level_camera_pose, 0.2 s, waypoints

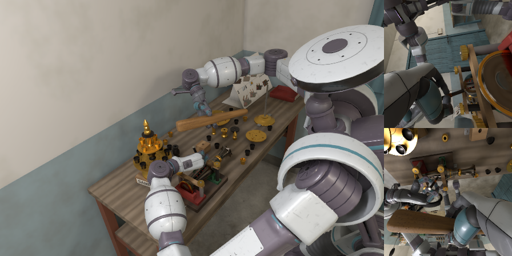R 27 635 1006, 23 -10 -97, 37 93 0, 30, tips 6 34 151, 30 81 154, 7 89 156. L -28 809 981, 19 35 92, -96 25 10, 0, tips 24 -44 133, 28 -67 135, 9 -56 79. Base. Camera 983, -4 56 83, 100 7 0
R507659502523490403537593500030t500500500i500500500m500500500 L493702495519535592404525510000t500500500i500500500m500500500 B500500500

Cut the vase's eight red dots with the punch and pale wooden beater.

R507658503523491403537593500016t505522495i499485496m499490497 Lt502487495i504516489
